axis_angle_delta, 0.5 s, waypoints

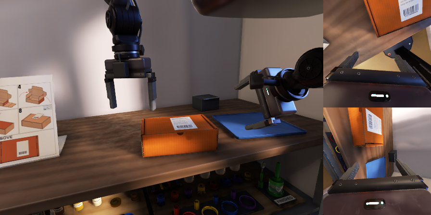R 269 -116 157, 85 3 -52, 52 -6 85, 110. L 334 193 183, 1 0 -100, -59 -81 0, 110. Base. Camera -133 234 293, 93 -25 -26, -27 -96 -5

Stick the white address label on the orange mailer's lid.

right position: 0.0 0.0 0.0; rotation: -0.36 0.16 -0.92 0.1
left position: -1.4 5.4 1.0; rotation: 0.92 0.34 0.20 0.2
base: 0.0 0.0 0.0
